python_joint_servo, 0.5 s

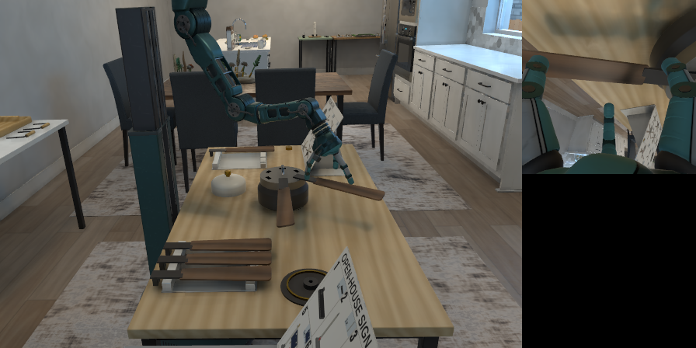R joints 29 26 75 -5 -63 -143, 558 -228 165, 22 23 -95, -52 85 8, 129, tips 0 -97 147, 77 45 150, -28 16 153. Torso joints 782. Base. Camera 323 -1631 723, -1 93 -37, 100 0 -3
arm.servo_j([0.512, 0.462, 1.315, -0.090, -1.105, -2.495])
arm.gripper.move(0.129)
arm.move_thumb(0.000, -0.097, 0.147)
arm.move_index(0.077, 0.045, 0.150)
arm.move_middle(-0.028, 0.016, 0.153)
torso.move(0.782)
base.move(0.000, 0.000, 0.000)

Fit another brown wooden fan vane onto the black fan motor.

arm.servo_j([0.211, 0.025, 1.949, -0.330, -0.992, -2.334])
arm.gripper.move(0.124)
arm.move_thumb(0.000, -0.090, 0.150)
arm.move_middle(-0.029, 0.016, 0.153)
